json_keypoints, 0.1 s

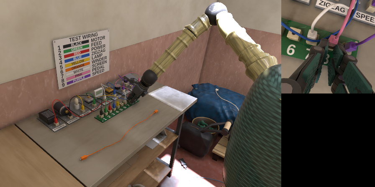R 790 -325 41, 51 -10 -85, -20 -98 0, 12. Base. Camera 238 750 773, 36 -79 -50, -89 -46 7
{"arm": {"points": [729.3, -312.8, 143.4, 793.5, -309.8, 40.9, 787.2, -341.0, 40.9]}, "base": [0.0, 0.0, 0.000]}

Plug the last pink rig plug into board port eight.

{"arm": {"points": [731.9, -313.6, 132.2, 793.3, -315.6, 28.7, 789.4, -335.3, 28.6]}, "base": [0.1, 0.0, 0.001]}
